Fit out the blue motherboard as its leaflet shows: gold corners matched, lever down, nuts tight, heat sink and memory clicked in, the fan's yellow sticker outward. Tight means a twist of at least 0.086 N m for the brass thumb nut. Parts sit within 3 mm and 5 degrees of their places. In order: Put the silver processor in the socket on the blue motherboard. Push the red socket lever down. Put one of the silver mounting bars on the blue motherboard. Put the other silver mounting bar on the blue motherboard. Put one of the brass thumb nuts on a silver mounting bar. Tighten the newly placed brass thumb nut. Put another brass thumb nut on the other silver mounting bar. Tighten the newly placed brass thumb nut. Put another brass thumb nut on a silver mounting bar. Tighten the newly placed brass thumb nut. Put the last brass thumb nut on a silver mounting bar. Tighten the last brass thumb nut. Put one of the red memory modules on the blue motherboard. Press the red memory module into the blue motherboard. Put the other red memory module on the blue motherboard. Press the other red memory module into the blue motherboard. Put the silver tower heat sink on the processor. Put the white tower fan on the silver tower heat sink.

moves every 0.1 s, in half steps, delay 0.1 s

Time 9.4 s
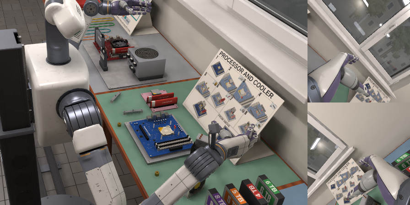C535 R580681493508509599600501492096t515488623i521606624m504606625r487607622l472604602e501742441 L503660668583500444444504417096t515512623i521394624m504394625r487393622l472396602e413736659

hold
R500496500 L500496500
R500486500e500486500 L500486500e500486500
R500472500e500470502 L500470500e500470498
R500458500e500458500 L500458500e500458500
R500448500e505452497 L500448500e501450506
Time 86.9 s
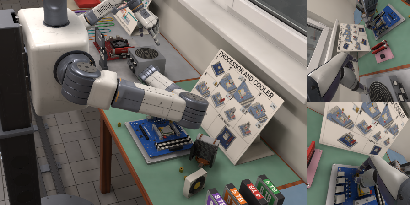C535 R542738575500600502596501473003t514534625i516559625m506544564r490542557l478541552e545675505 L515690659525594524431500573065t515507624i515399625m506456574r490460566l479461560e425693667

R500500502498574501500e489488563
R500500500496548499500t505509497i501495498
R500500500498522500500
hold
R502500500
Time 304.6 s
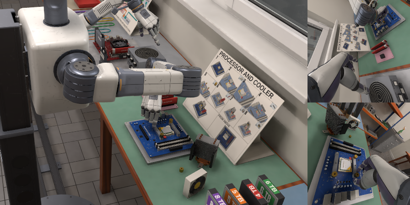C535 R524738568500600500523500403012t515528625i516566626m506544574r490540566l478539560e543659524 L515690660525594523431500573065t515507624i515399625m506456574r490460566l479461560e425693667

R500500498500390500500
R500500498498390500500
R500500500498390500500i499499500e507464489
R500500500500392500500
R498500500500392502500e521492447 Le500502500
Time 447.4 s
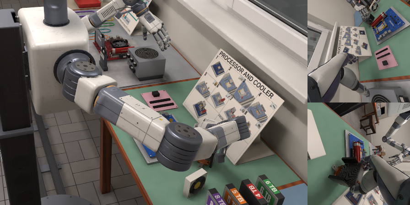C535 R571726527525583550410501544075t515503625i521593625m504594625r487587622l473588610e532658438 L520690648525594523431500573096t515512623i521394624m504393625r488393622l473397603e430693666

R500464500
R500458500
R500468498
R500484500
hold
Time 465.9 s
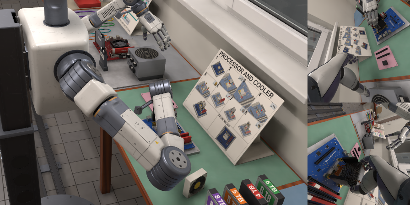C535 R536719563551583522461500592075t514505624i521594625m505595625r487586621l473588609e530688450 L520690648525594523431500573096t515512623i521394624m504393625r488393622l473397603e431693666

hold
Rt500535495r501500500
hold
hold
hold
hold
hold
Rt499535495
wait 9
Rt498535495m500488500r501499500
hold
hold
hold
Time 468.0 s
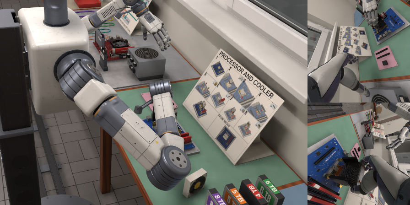C535 R536719563551583522461500592075t512505624i521595625m505595625r487587621l473588609e529688450 L520690648525594523431500573096t515512623i521394624m504393625r488393622l473397603e430693666

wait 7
R500504498
R500512498
R499516496
R499522496
R501528496
R503532495
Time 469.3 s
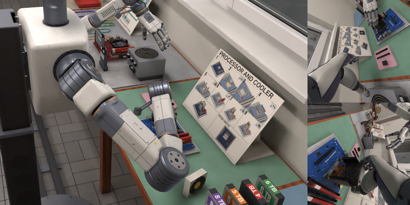C535 R536719563552582523461499592075t510505624i520595625m504596625r486587621l473588609e528689449 L519690648525594523431500573096t515512623i521394624m504393625r488393622l473397603e430693666

R504536493t507535496m500488500
R506542493
R506548493
R506552493
R506552493
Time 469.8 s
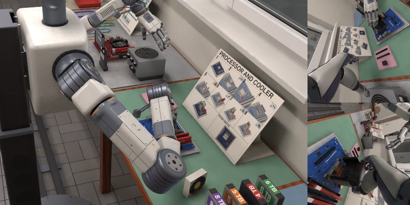C535 R536721562553581525461497592075t508505624i518595624m503596625r484588621l473588609e527690448 L519690648525594524431500573096t515512623i521394624m504393625r488393622l473397603e430693666

hold
hold
hold
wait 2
R506538493
R503532495
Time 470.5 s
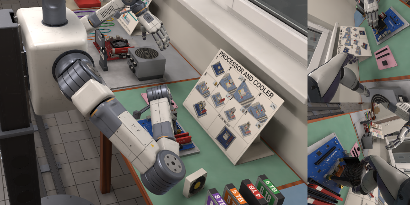C535 R536721562553581525461497592075t508505624i518595624m503596625r484588621l473588609e527690448 L519690648525594523431500573096t515512623i521394624m504393625r488393622l473397603e430693666

R503524497
R503518497
R502512499e508492508
R500506498e509490506
R498498500
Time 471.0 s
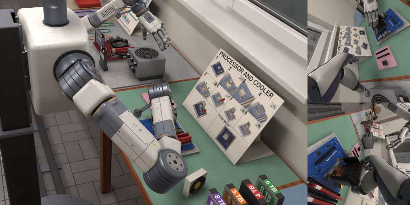C535 R536720563552582523461499592075t511505624i520595624m504596625r486587621l473588609e528689449 L520690648525594523431500573096t515512623i521394624m504393625r488393622l473397603e430693666

R498494500
R498494500
Rt501535495r501500500
hold
hold
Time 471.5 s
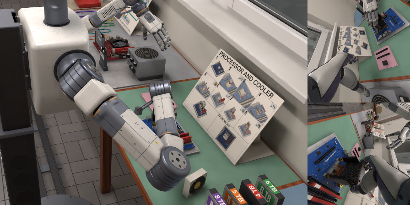C535 R536719563551583522461500592075t514505624i521595625m505596625r487587621l473588609e529688450 L520690648525594523431500573096t515512623i521394624m504393625r488393622l473397603e430693666

hold
hold
hold
hold
Rt500535495r501499500
hold
hold
hold
hold
hold
hold
Rt499535495m500488500
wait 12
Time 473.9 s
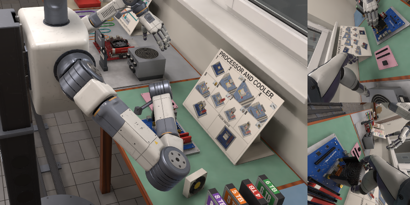C535 R536719563551583522461500592075t511505624i521595625m506596625r487587621l473588609e529689450 L520690648525594523431500573096t515512623i521394624m504393625r488393622l473397603e430693666

hold
hold
hold
hold
hold
hold
hold
hold
hold
hold
Rt498535495r502499500
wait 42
R499490498
R499480498
R501472496502502500500
R503474497503506503500t501535495r501498500
R500482498t504535495i499479500r501496500
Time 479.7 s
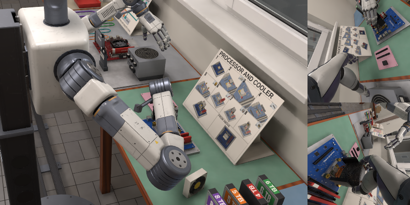C535 R536715562551583522463498593075t508505624i521594625m506596625r487588621l473588609e529687449 L520690648525594523431500573096t515512623i521394624m504393625r488393622l473397603e430693666

hold
Rt505535495r501497500
hold
Rt505535495r500499500
hold
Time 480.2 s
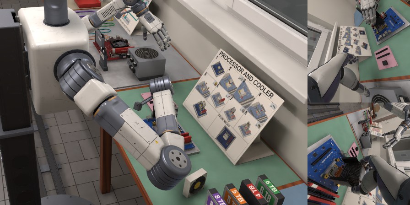C535 R536715562551583522464498593075t510505624i521594625m506596625r487587621l473588609e530687450 L520690648525594523431500573096t515512623i521394624m504393625r488393622l473397603e430693666

hold
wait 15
Rt504535495i498478500m498488499r501499500
hold
hold
hold
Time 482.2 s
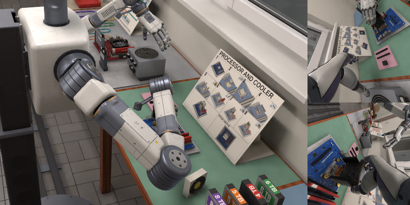C535 R536715562551583522464498593075t512505624i520594625m505595625r487587621l473588609e530687450 L520690648525594523431500573096t515512623i521394624m504393625r488393622l473397603e430693666

Rr501501500
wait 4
R500506502502500499500
R501516504
R500520502502500499500t501535495r502500500e485524501
R500516500e484526500
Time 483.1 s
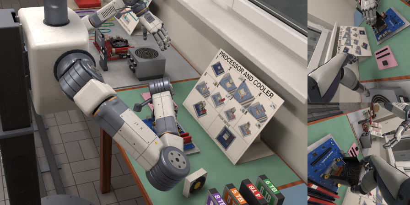C535 R537717563552583523463497593075t513505624i520594625m505595625r487587621l473588609e528690450 L520690648525594523431500573096t515512623i521394624m504393625r488393622l473397603e430693666

R498512500
R500510500
hold
Rr501499500
R500500500
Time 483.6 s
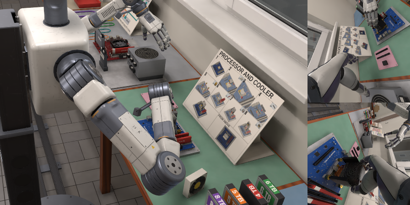C535 R536720563552582523464497593075t511505624i520594625m505595625r487587621l473588609e526692449 L520690648525594523431500573096t515512623i521394624m504393625r488393622l473397603e430693666

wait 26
R500508500
R502516499
R503522497
R503528497
R505534497t505535496i500479501m500488500
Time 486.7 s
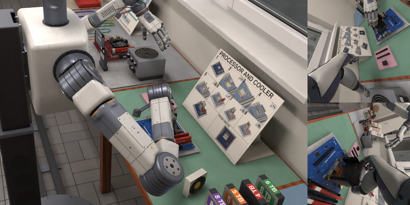C535 R536720563552582524463496593075t508505624i519594625m505596625r485587621l473588609e525693448 L519690648525594523431500573096t515512623i521394624m504393625r488393622l473397603e430693666

R505538495t508535496i501478501m500488500r502498500
Re486514497
R507536496
hold
hold
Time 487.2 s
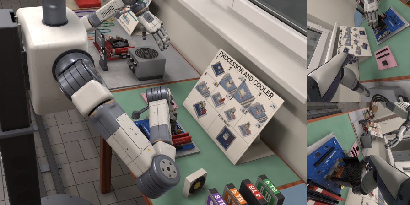C535 R536721562553581526464494593075t507505624i519595625m504596625r485588621l473588609e523694448 L519690648525594524431500573096t515512623i521394624m504393625r488393622l473397603e430693666

hold
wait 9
R507528497
R506520499
R506512501
R504504501
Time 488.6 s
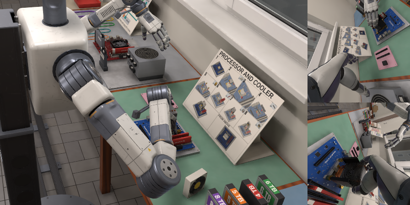C535 R536721562552582525464495593075t509505624i520594625m505596625r486587621l473588609e524694448 L519690648525594523431500573096t515512623i521394624m504393625r488393622l473397603e430693666

R504498501
R503492503
R501492502
Rt503536495r501501500
hold
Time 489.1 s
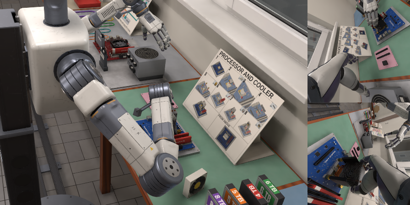C535 R536720563551583523463497593075t512504624i522594625m506595625r487587621l473588609e525694449 L520690648525594523431500573096t515512623i521394624m504393625r488393622l473397603e430693666

hold
Rr500499500
hold
hold
hold
Rt501536495r501500500
hold
hold
hold
hold
hold
Rt500536495
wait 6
Rt499536495m499489500
hold
hold
hold
hold
R501496502t499524498i499486501m499493500l500501500
Rt500506500i500497500m500498500
Rt500499500i500502500m500502500r500502500
Rt500497500i500504500m500504500r500504500l500503499
Rt499492500i499506500m500507500r500510500l500508497
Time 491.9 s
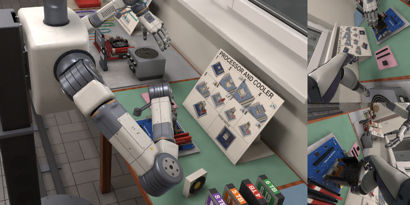C535 R537719563552582523463497593079t512502624i522596625m507597625r487588621l473589609e525694450 L520690648525594523431500573096t515512623i521394624m504393625r488393622l473397603e430693666

Rt501483497i499511498m499510500r500516500l500510496
Rt503486498i499507499m498507500l500509496
Rt503493499r500508500l499508496
Rr500504500
Rt501502501m499500500
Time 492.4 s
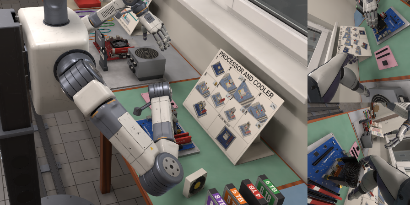C535 R537719563552582523464497593096t514486622i521606624m505606625r487605622l472603603e525694450 L520690648525594523431500573096t515512623i521394624m504393625r488393622l473397603e430693666

hold
hold
R500498500
R500488500
R500476500
R500464500e516484504
